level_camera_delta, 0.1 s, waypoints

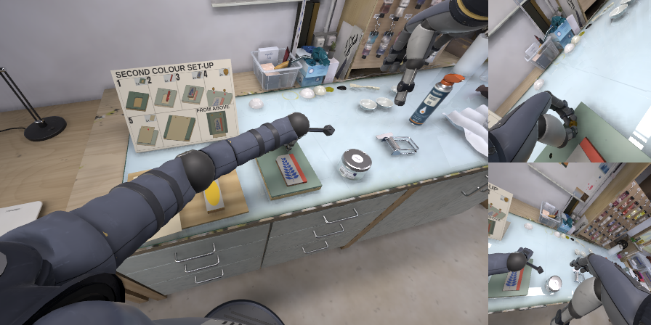R 272 196 355, 0 100 0, 26 0 97, 96, tips 15 -12 123, 21 106 124, 4 106 125, -13 107 122, -28 104 102. L 169 576 557, 0 100 3, -9 3 -100, 7, tips 15 -36 124, 24 -58 125, 6 -57 125, -10 -43 56, -22 -42 51. Base. Camera 619, 0 77 64, 100 0 0

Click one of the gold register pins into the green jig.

R500500501 L499502500499501500493t501488497i499508498m500506498r500501500l500500500 B500500500
